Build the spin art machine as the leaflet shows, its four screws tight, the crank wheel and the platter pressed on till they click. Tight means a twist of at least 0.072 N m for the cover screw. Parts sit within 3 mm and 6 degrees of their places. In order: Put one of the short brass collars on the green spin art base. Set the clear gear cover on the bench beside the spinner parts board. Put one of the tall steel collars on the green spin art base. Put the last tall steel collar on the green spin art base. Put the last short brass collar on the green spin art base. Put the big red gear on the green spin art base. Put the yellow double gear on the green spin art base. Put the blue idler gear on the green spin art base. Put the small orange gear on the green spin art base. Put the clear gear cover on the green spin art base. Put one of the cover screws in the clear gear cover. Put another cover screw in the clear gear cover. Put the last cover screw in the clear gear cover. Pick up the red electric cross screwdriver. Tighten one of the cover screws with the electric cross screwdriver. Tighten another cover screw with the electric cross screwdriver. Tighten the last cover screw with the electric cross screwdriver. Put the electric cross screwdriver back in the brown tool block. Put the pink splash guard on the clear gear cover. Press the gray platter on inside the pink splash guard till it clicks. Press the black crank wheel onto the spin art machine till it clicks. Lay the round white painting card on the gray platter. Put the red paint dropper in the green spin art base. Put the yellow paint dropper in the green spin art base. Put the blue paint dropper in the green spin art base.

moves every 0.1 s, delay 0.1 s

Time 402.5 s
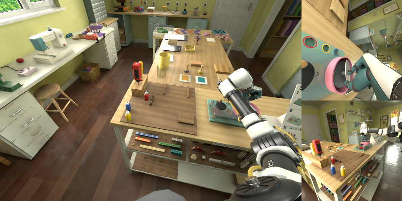C543 R635625373535587465572499569013t515516624i518545623m506544573r490541565l479539559e595597293 E477542

Rm500500497r500500497l501500497
Rm500500497r500500497
Rm500500497r500500497l500500498
Rm500500497
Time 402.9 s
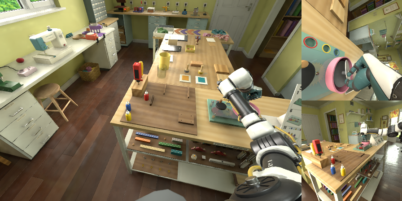C543 R635625373535587465573499569007t516520625i519541622m507544569r490540561l479539555e596597293 E477542

Rt500501501i498513505m500500499r500501500
Rt499483502i496541507m500500504r500500503l500500502
Rt500471499i497558502m500500506r500500504l500501504
Rt501473497m500500506
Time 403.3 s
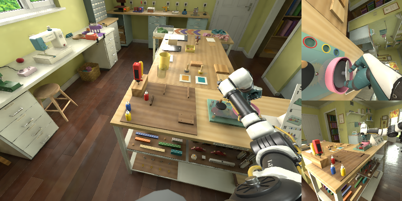C543 R635625373534587464573499569032t515509627i516569629m507543569r490540561l479539555e595597293 E477542

Rt500484496i500526495r500500502l500500503
Rr500500502
Rr500500502
Rt500499500
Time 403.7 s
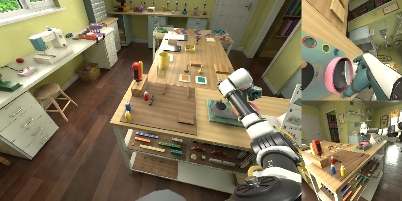C543 R635625373535587465572499569070t515488623i515604624m507543574r490540565l478539559e595597293 E477542

Rr500500501
hold
hold
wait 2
R494497493500503500500
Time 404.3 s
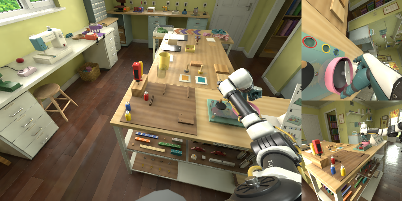C543 R635625373535587465572499569071t515487623i515604624m507543574r490540566l478539559e595597293 E477542

R489497488500505500500
R487497485499506500500
R487496485499506500500
R488496486500505501500
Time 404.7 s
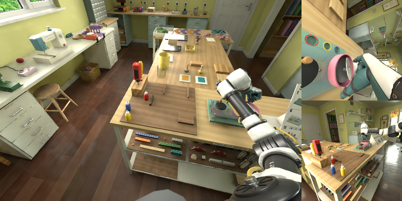C543 R631625369533587463576499565071t515487623i515604624m507543574r490540566l478539559e596597291 E477542

R490497489500504501500
R494498493
R497498497
hold
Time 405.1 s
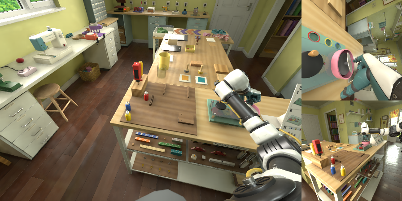C543 R627624365530587461580500560071t515487623i515604624m506543574r490540566l478539559e598596289 E477542

hold
hold
R500504497
R501508496
R501509496
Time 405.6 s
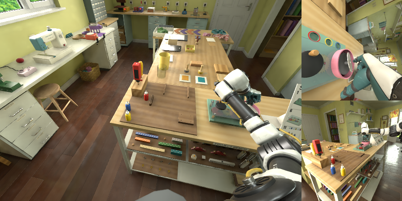C543 R627625365530587461580500560071t515487623i515604624m506543574r490540566l478539559e599596289 E477542

R500506498
R498503499
R496499499
R495498499
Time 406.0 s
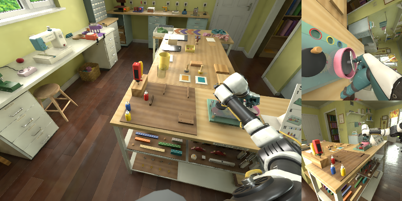C543 R628629364530587460580500560071t515487623i515604624m506543574r490540566l478539559e599597288 E477542

R495498499
R496497498
R496496498
R496496499
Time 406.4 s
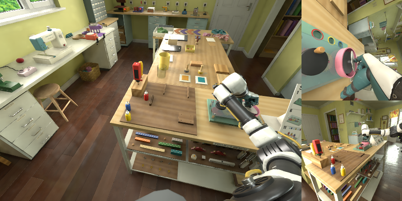C543 R626628364530587461580500560072t515487623i515605624m506543574r490540566l478539559e598598288 E477542

R496497499
R496497499
R496497499
R496498499
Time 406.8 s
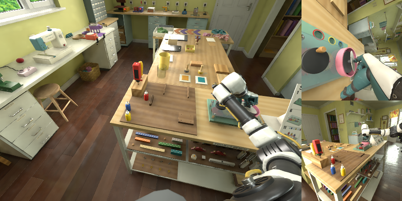C543 R625628364530587460580500560071t515487623i515605624m506543574r490540566l478539559e598598288 E477542

R496498499
R496498499
R496498499
R496498498
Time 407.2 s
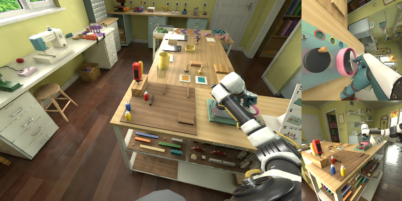C543 R624627364530587461580500560071t515487623i515605624m506543574r490540566l478539559e597599288 E477542

R496498498
hold
hold
hold
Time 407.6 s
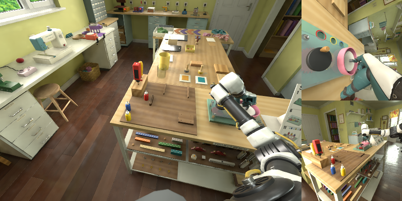C543 R623627363530587460580500560071t515487623i515605624m507543574r490540566l478539559e597599288 E477542

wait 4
R499491499
R499484499
R499486499
R499494499
hold
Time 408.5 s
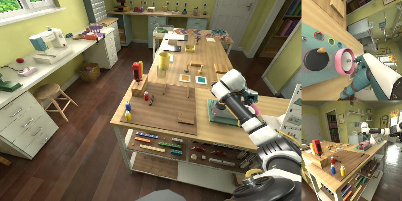C543 R623624363530587461580500560071t515487623i515605624m506543574r490540566l478539559e598597289 E477542

hold
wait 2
Ri501501500m499500505
Ri504501500m499502521
Ri507501500m498522542
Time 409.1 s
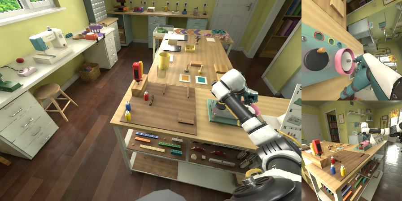C543 R623624363530587461580500560071t515487623i515605624m506543575r490540566l478539559e598597289 E477542

Ri507501500m500555543
Rm501553527
Rm502536508
Rm501517500
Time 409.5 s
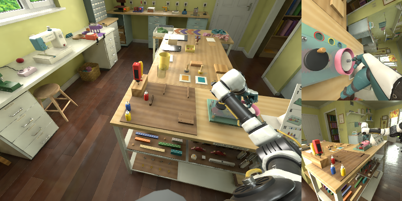C543 R623624363530587460580500560095t515487623i523606624m505590625r490540566l478539559e598597289 E477542

hold
R497496500t500505501i500492501m500494499
R487488504501498501500t500512501i500484501m500489499
R474482508501495503500t500515501i500486501m500488500
